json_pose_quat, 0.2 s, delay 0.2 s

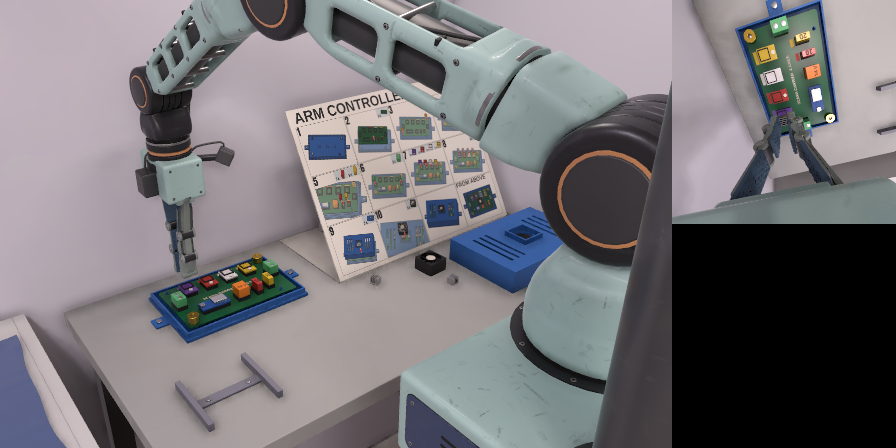R 675 104 73, 0 0 -100, -100 1 0, 13. Base. Camera -210 449 598, 72 -52 -45, -59 -81 -1
{"arm": {"position": [0.675, 0.104, 0.073], "rotation": [0.002, 0.703, -0.712, -0.001], "gripper": 0.013}, "base": [0.000, 0.000, 0.000]}

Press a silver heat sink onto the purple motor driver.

{"arm": {"position": [0.679, 0.105, 0.062], "rotation": [0.001, 0.706, -0.708, 0.001], "gripper": 0.000}}
